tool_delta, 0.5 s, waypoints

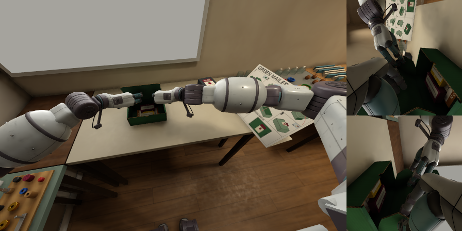R -76 459 524, -24 60 76, -97 -15 -19, 0, tips 20 39 151, 29 55 152, 7 59 151. L -240 451 496, -4 61 79, -98 14 -16, 67, tips 22 -11 152, 30 -98 155, 6 -98 155. Base. Head -10 50. Camera 618, 0 77 64, 100 0 0

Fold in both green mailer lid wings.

R548493509498481497500t504519494i500485493m500499499 L548500499502481502521t500510501i500490500m500491500 B500500500 E503500
